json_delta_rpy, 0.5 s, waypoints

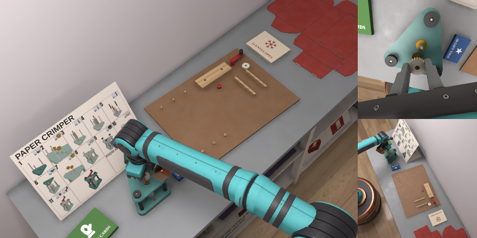R 521 337 168, 0 0 -100, 78 -62 0, 29. Camera -152 376 1403, 55 -14 -82, -34 -94 -7

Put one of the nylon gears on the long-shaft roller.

{"arm": {"position": {"x": 0.0, "y": 0.0, "z": -16.0}, "rotation": {"roll": 0.0, "pitch": -0.1, "yaw": 0.0}, "grip": 0.23}}
